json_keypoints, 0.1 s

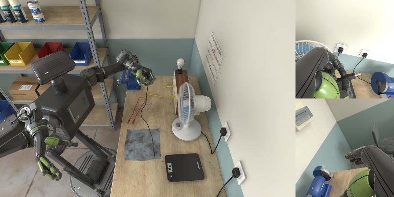R 345 -359 1374, 88 10 -46, 14 -99 5, 96, tips 15 -12 123, 21 106 124, 4 106 125, -13 107 122, -28 104 102. L 472 133 1327, 43 -75 -51, -88 -47 -5, 1, tips 18 -34 106, 19 -56 107, 7 -44 63, -10 -43 56, -22 -42 51. Base. Camera 720 -561 1977, -24 66 -71, 95 32 -2
{"right": {"points": [239.1, -370.7, 1428.4, 337.4, -301.2, 1371.1, 353.2, -416.0, 1376.5], "thumb": [14.9, -12.1, 123.1], "index": [21.1, 105.7, 124.2], "middle": [3.9, 106.3, 125.3], "ring": [-12.6, 106.7, 121.6], "little": [-28.2, 104.4, 102.2]}, "left": {"points": [420.4, 222.7, 1387.8, 462.8, 128.2, 1326.3, 481.2, 137.9, 1327.4], "thumb": [17.5, -34.4, 106.0], "index": [18.6, -56.0, 107.4], "middle": [6.6, -44.5, 63.0], "ring": [-10.4, -43.1, 56.0], "little": [-21.9, -41.9, 51.1]}, "base": [0.0, 0.0, 0.000]}

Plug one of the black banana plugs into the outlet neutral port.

{"right": {"points": [238.3, -370.1, 1429.3, 336.7, -300.8, 1372.0, 352.4, -415.6, 1377.4], "thumb": [14.9, -12.0, 123.1]}, "left": {"points": [405.6, 274.1, 1378.7, 448.7, 180.8, 1315.9, 466.0, 191.2, 1315.6], "thumb": [18.7, -43.4, 101.0], "index": [19.9, -48.2, 102.6], "middle": [6.6, -44.6, 63.0], "ring": [-10.7, -43.5, 55.9], "little": [-21.3, -41.2, 51.2]}, "base": [-0.1, 0.0, 0.000]}
